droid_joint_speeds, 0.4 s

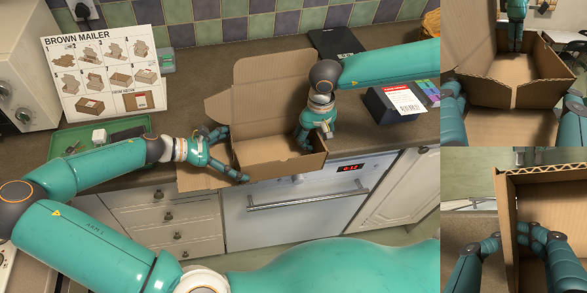R joints 155 56 -118 108 -56 71 153, 457 -110 971, 0 -8 -100, -3 100 -8, 3, tips 0 -9 143, 12 11 144, -12 11 144. L joints 136 89 -126 119 13 37 160, 448 101 989, 4 -94 -35, -100 -5 0, 126, tips 0 83 141, 12 -82 142, -12 -80 144. Torso joints 392. Base. Camera -15 184 1617, 62 -5 -79, -14 -99 -5

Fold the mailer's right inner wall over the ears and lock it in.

[-0.01, 0.08, 0.04, -0.01, 0.04, -0.01, -0.09, 1.00, 0.000, -0.038, 0.025, 0.000, 0.031, 0.015, 0.000, 0.030, 0.018, 0.00, 0.00, 0.00, 0.00, 0.00, 0.00, 0.00, 0.00, 0.000, 0.008, -0.003, 0.000, -0.006, -0.001, 0.000, -0.009, -0.003, 0.000, 0.000, 0.000, 0.000]
